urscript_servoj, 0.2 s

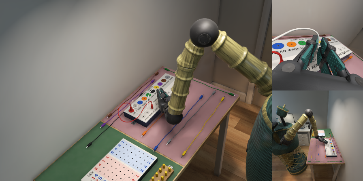R joints 135 -9 13 124 -111 -79 -11, 713 -249 97, 62 -77 -17, -78 -63 0, 10. Torso joints 520. Base. Camera 189 974 1270, 37 -67 -65, -90 -42 -9
servoj([2.3554, -0.1618, 0.2320, 2.1587, -1.9416, -1.3774, -0.1971])
rq_move(233)
set_torso([0.520])
set_base([0.000, 0.000, 0.0000])

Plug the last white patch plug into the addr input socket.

servoj([2.3424, -0.1653, 0.2274, 2.1545, -1.9445, -1.3778, -0.1880])
rq_move(255)
set_base([0.000, 0.000, 0.0005])
